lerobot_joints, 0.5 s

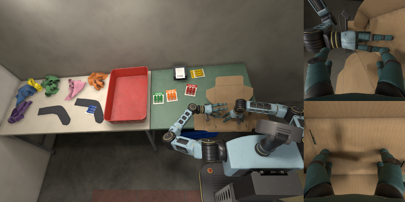R joints 65 22 -84 101 65 -90 -11, 417 -21 14, 1 0 -100, 2 100 0, 112, tips 19 -66 131, 19 67 131, -19 67 131, -19 -66 131. L joints 32 55 -53 99 142 -54 -94, 442 73 115, -2 -98 -17, 0 17 -98, 112, tips 19 65 131, 19 -66 131, -19 -66 131, -19 66 131. Torso joints 666. Base. Camera -194 391 1390, 50 14 -85, 2 -99 -15
{"right_j1.pos": 65.0, "right_j2.pos": 22.1, "right_j3.pos": -84.4, "right_j4.pos": 101.0, "right_j5.pos": 65.5, "right_j6.pos": -90.0, "right_j7.pos": -11.3, "right_grip.pos": 100, "right_thumb_x.pos": 18.5, "right_thumb_y.pos": -66.1, "right_thumb_z.pos": 130.6, "right_index_x.pos": 18.6, "right_index_y.pos": 66.7, "right_index_z.pos": 131.0, "right_middle_x.pos": -18.6, "right_middle_y.pos": 66.7, "right_middle_z.pos": 131.3, "right_ring_x.pos": -18.6, "right_ring_y.pos": -66.4, "right_ring_z.pos": 131.0, "left_j1.pos": 32.3, "left_j2.pos": 54.9, "left_j3.pos": -53.0, "left_j4.pos": 99.4, "left_j5.pos": 142.2, "left_j6.pos": -53.9, "left_j7.pos": -94.0, "left_grip.pos": 100, "left_thumb_x.pos": 18.8, "left_thumb_y.pos": 65.5, "left_thumb_z.pos": 130.8, "left_index_x.pos": 18.6, "left_index_y.pos": -65.8, "left_index_z.pos": 131.2, "left_middle_x.pos": -18.6, "left_middle_y.pos": -65.8, "left_middle_z.pos": 131.2, "left_ring_x.pos": -18.6, "left_ring_y.pos": 66.2, "left_ring_z.pos": 130.8, "t1.pos": 666.3, "forward.pos": 0.0, "left.pos": 0.0, "turn_left.pos": 0.0}

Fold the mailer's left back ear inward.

{"right_j1.pos": 64.2, "right_j2.pos": 21.8, "right_j3.pos": -85.0, "right_j4.pos": 99.8, "right_j5.pos": 65.1, "right_j6.pos": -89.1, "right_j7.pos": -11.7, "right_grip.pos": 91, "right_thumb_x.pos": 18.5, "right_thumb_y.pos": -61.7, "right_thumb_z.pos": 133.2, "right_index_x.pos": 18.6, "right_index_y.pos": 60.7, "right_index_z.pos": 133.0, "right_middle_x.pos": -18.6, "right_middle_y.pos": 61.7, "right_middle_z.pos": 132.3, "right_ring_x.pos": -18.6, "right_ring_y.pos": -61.4, "right_ring_z.pos": 133.0, "left_j1.pos": 35.1, "left_j2.pos": 49.5, "left_j3.pos": -56.0, "left_j4.pos": 93.8, "left_j5.pos": 140.8, "left_j6.pos": -53.7, "left_j7.pos": -94.6, "left_grip.pos": 100, "left_thumb_x.pos": 18.3, "left_thumb_y.pos": 65.3, "left_thumb_z.pos": 131.3, "left_index_x.pos": 18.6, "left_index_y.pos": -65.3, "left_index_z.pos": 131.4, "left_middle_x.pos": -18.6, "left_middle_y.pos": -66.1, "left_middle_z.pos": 131.1, "left_ring_x.pos": -18.6, "left_ring_y.pos": 65.4, "left_ring_z.pos": 131.7, "t1.pos": 665.8, "forward.pos": 0.1, "left.pos": 0.3, "turn_left.pos": 0.0}
